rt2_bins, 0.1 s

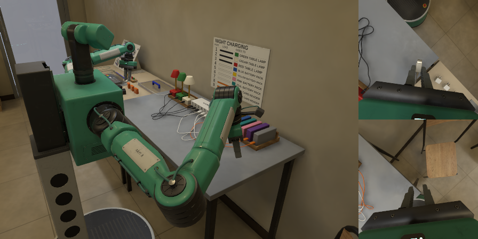R 427 -484 217, 21 -14 -97, -57 -82 0, 25. L 439 591 176, -19 -13 -97, -60 80 1, 15. Base. Camera -145 -1023 723, 47 76 -45, 85 -52 1

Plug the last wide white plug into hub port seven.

0 128 128 128 128 128 128 197 125 118 141 132 123 136 255 128 128 128
